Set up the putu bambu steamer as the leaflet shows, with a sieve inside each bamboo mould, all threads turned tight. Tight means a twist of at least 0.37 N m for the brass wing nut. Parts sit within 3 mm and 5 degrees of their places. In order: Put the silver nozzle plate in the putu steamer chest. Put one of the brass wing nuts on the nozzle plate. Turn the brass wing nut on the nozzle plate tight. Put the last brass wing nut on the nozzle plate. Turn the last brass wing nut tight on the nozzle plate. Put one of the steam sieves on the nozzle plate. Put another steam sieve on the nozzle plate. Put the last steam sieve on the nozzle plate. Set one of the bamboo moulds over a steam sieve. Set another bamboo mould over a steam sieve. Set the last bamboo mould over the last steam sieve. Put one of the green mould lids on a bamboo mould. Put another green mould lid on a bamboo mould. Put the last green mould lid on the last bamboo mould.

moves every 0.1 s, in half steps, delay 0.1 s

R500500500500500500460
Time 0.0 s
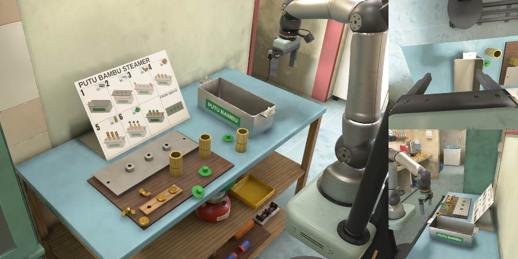C535 R590662579500600500430500429110e621585496

R484506492500500500460
R460516480500500500467
R432526466
R412534456
R400540450
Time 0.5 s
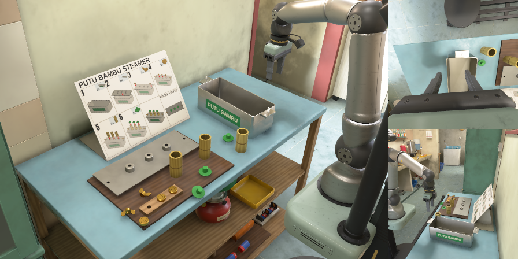C535 R580666574500600500430500429056e619585496

R396542448
R396542448
R399540448
R399540448
R398540447
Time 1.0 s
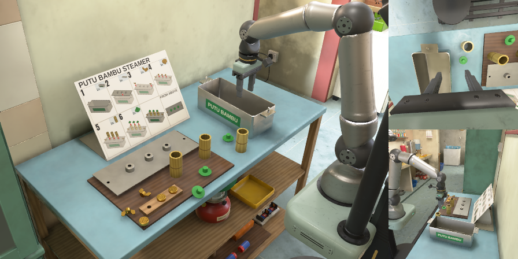C535 R551678559501600500430500429056e611586498

R396540448
R397540450
R397540450
R398540447
R399542448
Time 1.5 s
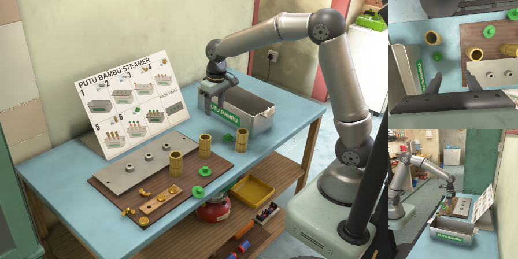C535 R523689545501600500430500429056e595592502

R397540450
R397540450
R399540448
R399540448
R397542450
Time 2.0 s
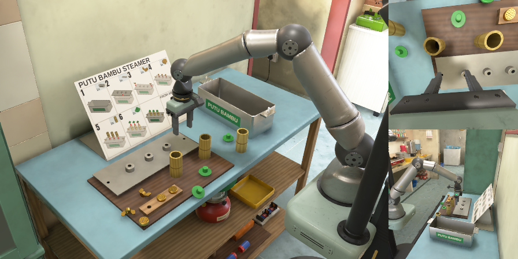C535 R495700530501600500430500429056e574603502

R400540450
R404538452
R420532460
R444522472
R469512486
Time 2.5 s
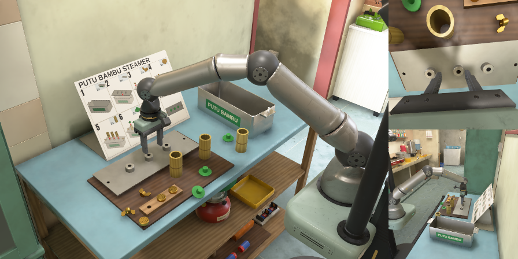C535 R472710518501600500430501429056e555622499

R486504495
hold
hold
R500500500
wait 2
R503514500
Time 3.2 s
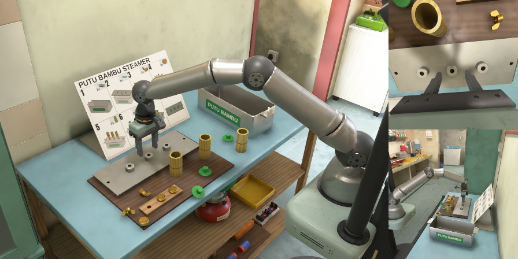C535 R467711516500600500430500429056e552625499

R506528501
R504532502
R501530502
R500524500
R500518500
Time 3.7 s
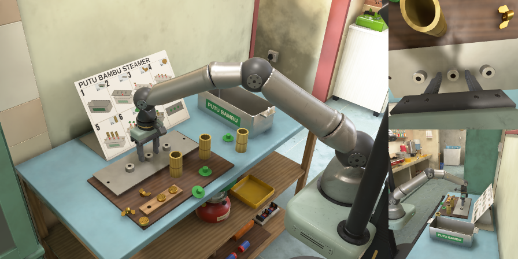C535 R468718517500600500430500429056e551627499

hold
hold
hold
R500500500500498500460
R500500500500498500460
R500500500500500500460
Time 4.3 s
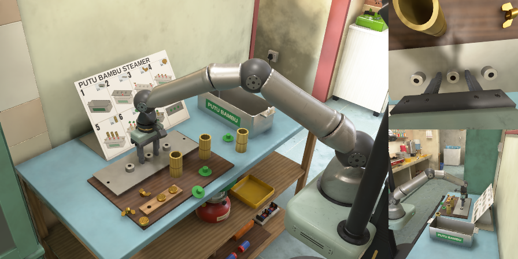C535 R468720517500600500430500428047e550628499

R500500500500502500490
R500494500500502500490
R500480500500500500490
R506458505
R514438512
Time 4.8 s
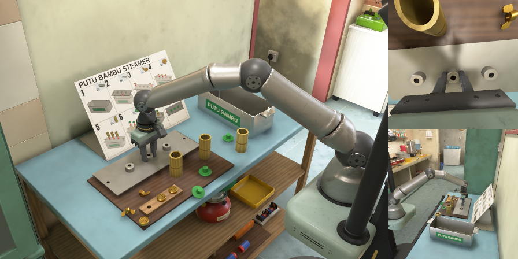C535 R468720517500600500430500428031e551627499

R526428525
R540424540
R550424550
R554428552
R554432552
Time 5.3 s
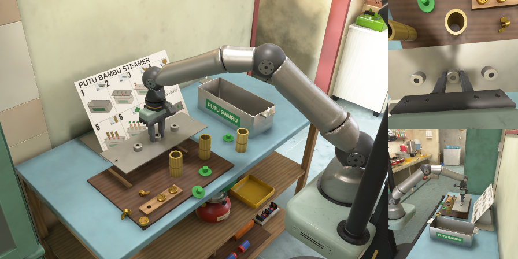C535 R477701525500600500431500428031e560616502

R556436555
R555444554500492500500
R552456549500480500500
R546468545500474500500
R544476542500472500500
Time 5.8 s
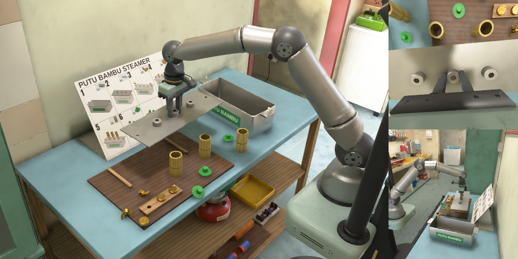C535 R491686539500600500436500423031e573606506

R543480540502472499500
R539484538502472499500
R538488537500472500500
R538492537500472500500
R536494535500474500500
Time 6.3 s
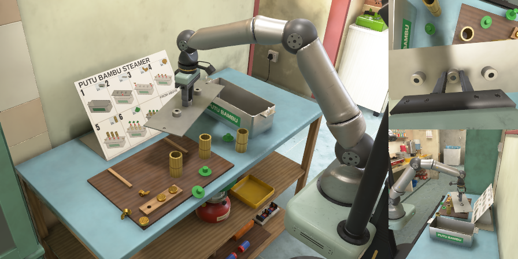C535 R503682551500600500461500408031e581602510

R535496534500474500500
R535496534500472500500
R535496534502472499500
R534498532502472499500
R534498532500472500500
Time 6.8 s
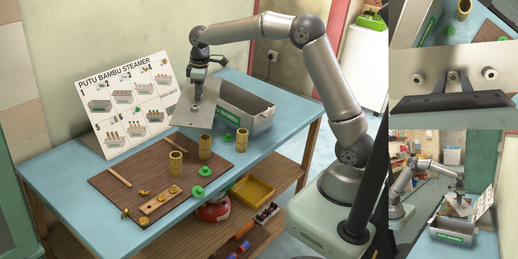C535 R513682560500600500488500401031e587600514

R535498534500472500500
R535500534500472500500
R534502532500472500500
R535502534500472500500
R535502534500472500500
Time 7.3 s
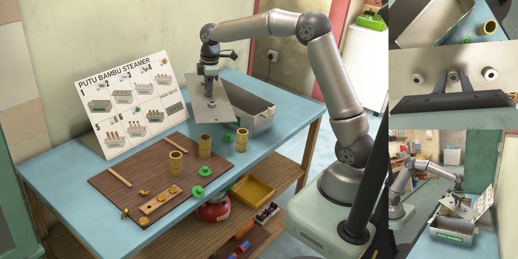C535 R521683568500600500514500401031e592599517

R535502534500472500500
R536504535500472500500
R539506538500472500500
R540506540500474500500
R542508539500472500500
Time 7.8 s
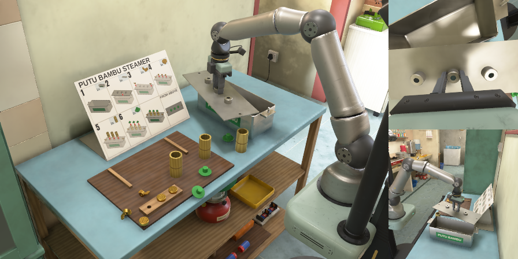C535 R532685579500600500544500410031e597599522

R542508539503474500500
R542508539500476500500
R535506534500482500500
R528506527500492500500
R518502517500496500500
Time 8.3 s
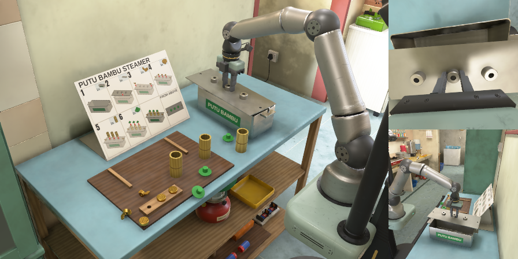C535 R543688590500600500564500423031e601600527

hold
hold
R502494499
hold
hold
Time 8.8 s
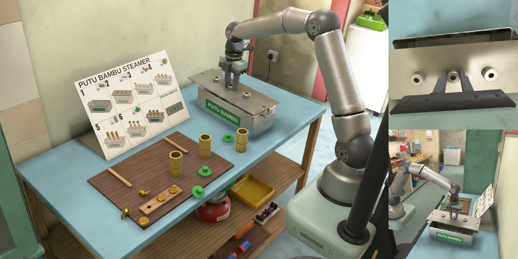C535 R545689592500600500566500425031e602601528

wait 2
R501496502500498500500
R505498504
R506500505
R508498507
R508498507500498500500
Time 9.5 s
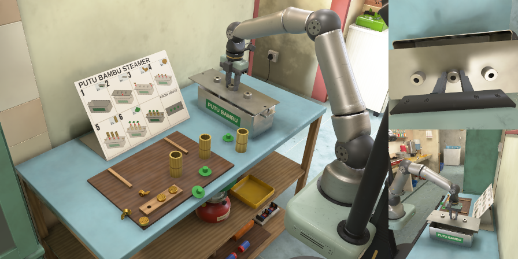C535 R546689593500600500566500425031e602601529

R509498506
R509500506
R509500506
R509500506
R509498506
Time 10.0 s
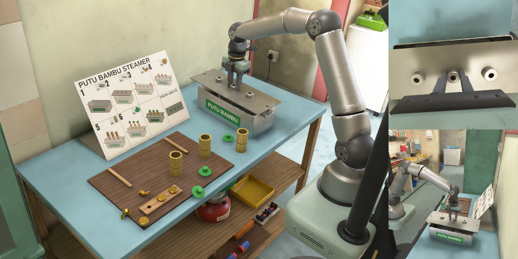C535 R548690595500600500567500426031e603601530

R508498507
R508500507
R506502505
R505504504
R503506500
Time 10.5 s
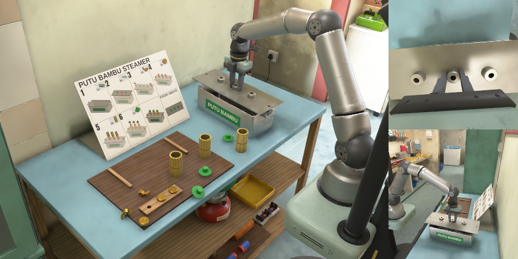C535 R550691597500600500567500426031e604602531

R502506499
R500506500
R500508500
R500508500
R502506499
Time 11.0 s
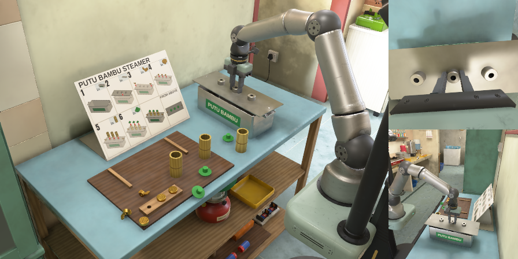C535 R550694597500600500567500426031e604602531

R500506500
R500506500
R500506500
R502506499
hold
